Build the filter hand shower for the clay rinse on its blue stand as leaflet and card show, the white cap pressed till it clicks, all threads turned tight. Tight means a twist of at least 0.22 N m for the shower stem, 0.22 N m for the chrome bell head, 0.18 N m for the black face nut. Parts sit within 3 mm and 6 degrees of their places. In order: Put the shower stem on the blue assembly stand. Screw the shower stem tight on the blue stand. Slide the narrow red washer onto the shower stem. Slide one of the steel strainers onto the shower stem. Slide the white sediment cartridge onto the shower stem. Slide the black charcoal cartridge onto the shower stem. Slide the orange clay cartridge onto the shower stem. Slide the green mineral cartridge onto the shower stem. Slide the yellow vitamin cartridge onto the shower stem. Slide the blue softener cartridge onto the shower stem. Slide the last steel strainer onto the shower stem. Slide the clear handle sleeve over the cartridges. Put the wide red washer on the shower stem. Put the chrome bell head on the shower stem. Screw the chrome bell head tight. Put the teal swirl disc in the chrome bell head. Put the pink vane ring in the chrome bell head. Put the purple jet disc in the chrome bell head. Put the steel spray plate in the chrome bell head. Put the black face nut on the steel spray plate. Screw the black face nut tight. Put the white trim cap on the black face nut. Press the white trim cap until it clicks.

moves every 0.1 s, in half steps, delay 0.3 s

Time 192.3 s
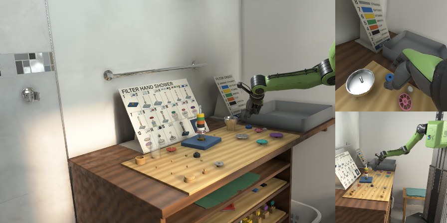C512 R592587607469593520554500584029t515516624i515577626m506543574r490540566e663531552

hold
hold
hold
R500512500500492500500
R499526502500482500500
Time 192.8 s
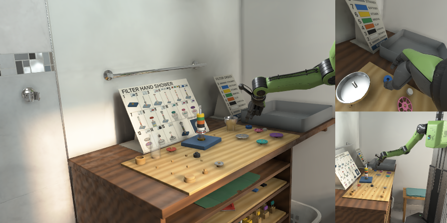C512 R596589609469593522557500582029t515516624i515577626m506543574r490540566e664531552

R502536501500474500500
R502538501500470500500
R500532500500474500500
R500522500500482500500
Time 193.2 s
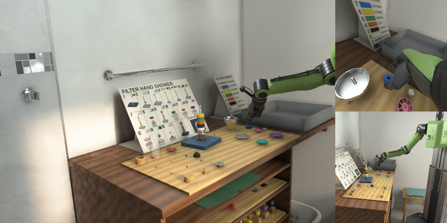C512 R595591610468593520552500585029t515516624i515577626m506543574r490540566e665531552

R500510500
R500504500
hold
hold
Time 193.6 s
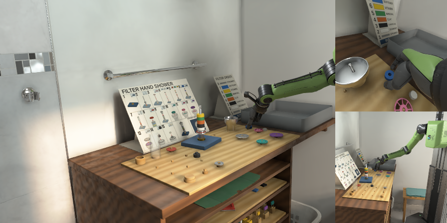C512 R596598610465593513536500593029t515516624i515577626m506543574r490540566e668531551

Rt500506500i500494500
hold
Ri500494500
Rt500504500i500494500
Rt500504500i500494500
